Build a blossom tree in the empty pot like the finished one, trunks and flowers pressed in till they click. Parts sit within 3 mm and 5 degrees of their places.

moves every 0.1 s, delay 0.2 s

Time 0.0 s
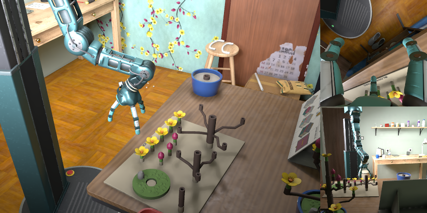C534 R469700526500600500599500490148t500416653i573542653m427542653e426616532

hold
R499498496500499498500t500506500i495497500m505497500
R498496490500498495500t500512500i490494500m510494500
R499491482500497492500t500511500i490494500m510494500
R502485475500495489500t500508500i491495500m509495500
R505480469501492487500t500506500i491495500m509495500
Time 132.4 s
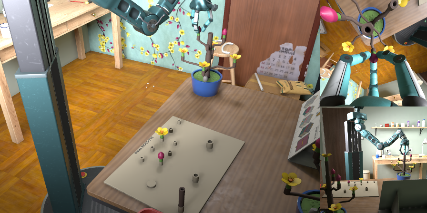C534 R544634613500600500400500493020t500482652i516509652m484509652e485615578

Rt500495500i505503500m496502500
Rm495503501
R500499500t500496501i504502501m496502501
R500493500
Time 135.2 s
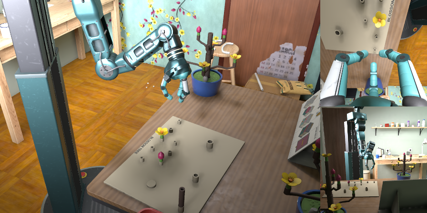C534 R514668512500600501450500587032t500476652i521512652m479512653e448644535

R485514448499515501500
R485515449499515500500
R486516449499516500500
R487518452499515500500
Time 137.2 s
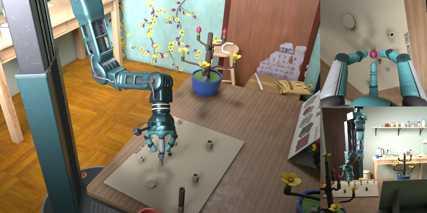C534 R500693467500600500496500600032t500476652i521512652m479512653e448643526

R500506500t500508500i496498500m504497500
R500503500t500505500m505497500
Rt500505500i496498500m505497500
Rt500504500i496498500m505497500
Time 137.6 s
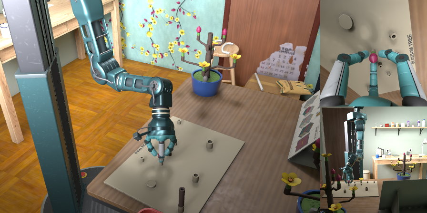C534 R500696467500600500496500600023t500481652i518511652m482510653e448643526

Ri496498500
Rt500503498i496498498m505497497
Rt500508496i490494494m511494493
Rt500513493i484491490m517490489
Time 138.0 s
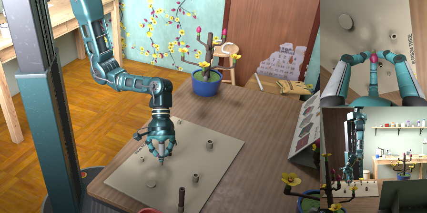C534 R500696467500600500496500600018t500483652i515509652m485509653e448643526

R500499500t500510495i487493493m514492492
R500494500
R500488500
R500481500
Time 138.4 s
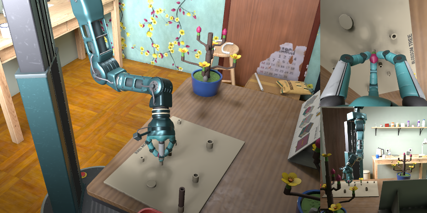C534 R500695467500600500497500600016t500484652i515508652m486508652e448643526

R501475501
R504471508500495500500
R507469517500490500500
R512468529500487500500t500510495i487492493m514491492
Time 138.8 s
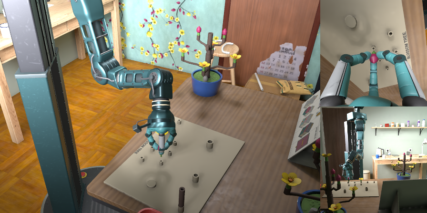C534 R501685469500600500494500600016t500484652i515508652m486508652e449643526

R516468538500485500500t500512494i485491492m516490491
R518471542500484501500t500514493i483490490m518489489
R519473543501483501500i482490489m519489488
R520474544501483500500
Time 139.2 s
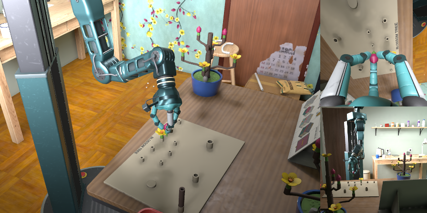C534 R507671484500600499472501596016t500484652i515508652m486508652e450643529

R520476544501484500500
R520477545501484500500
R520477546501484500500
R520478547501484500500
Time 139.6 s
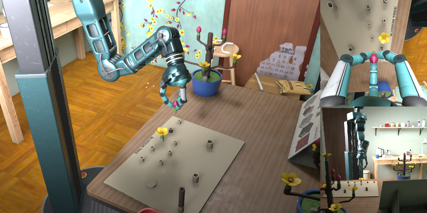C534 R517659506500600499447501585016t500484652i514508651m486508652e456642532

R521478546501484500500
R521478546501483500500
R520479546501483500500
R520480547501484500500t500512494i486491492m516490491
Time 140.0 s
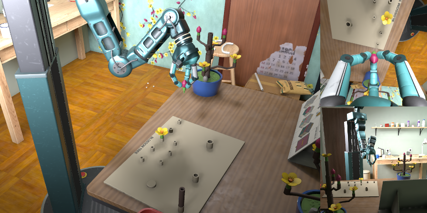C534 R526649526500600500427500569016t500484652i514508651m486508652e465639537

R520479547500484500500t500510495i489493494m513492493
R521479547500484500500m513492493
R521480546501484500500m513492493
R520480546501484500500m513492493
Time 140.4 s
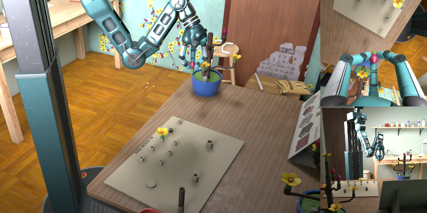C534 R534641544500600499414501551016t500484652i515508652m486508652e476634546

R520480546501484500500m513492493
R520481547501484500500i487492493m514491492
R520482546501484500500m514491492
R519483544500485499500m514491492
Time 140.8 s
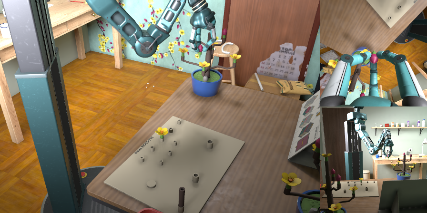C534 R542633564499600500404499529016t500484652i515508652m486508652e486625556

R518486540500486499500t500512494i485491492m516490491
R514492532501489499500t500511495i487492493m514491492
R509497522501493500500t500512494i485491492m516490491
R504501510501496500500t500511495i487492493m514491492
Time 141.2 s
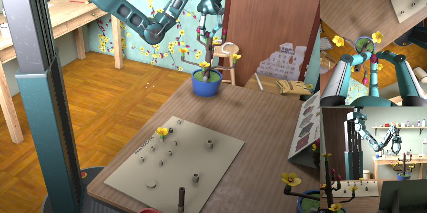C534 R550627582500600499400500509016t500484652i515508652m486508652e491617564

R502502502t500510496i488493494m513491493
R500503499t500510495m513491492
Rm513491493
Rm513491493
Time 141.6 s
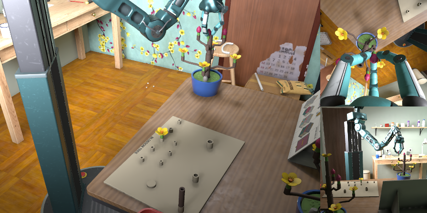C534 R551628584500600500400500505016t500484652i515509652m486508652e492617565

Rm513491492
Rm513491492
Rm513491492
Rm513491492
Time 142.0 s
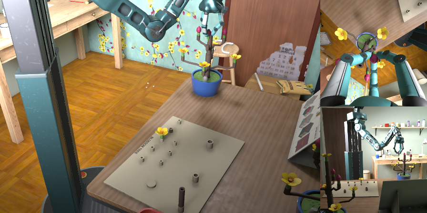C534 R551628584500600500400500505016t500484652i515509652m486508652e492617565

Rm513491493
Rm513491493
R501502500m513491493
R501504500m513491492
R500505500m513491492
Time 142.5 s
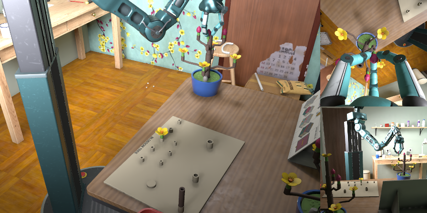C534 R551628584500600500400500505016t500484652i515509652m486508652e492617565

R500505500m513491492
R500505500m513491492
R500506500m512491493
R500506500m512491493
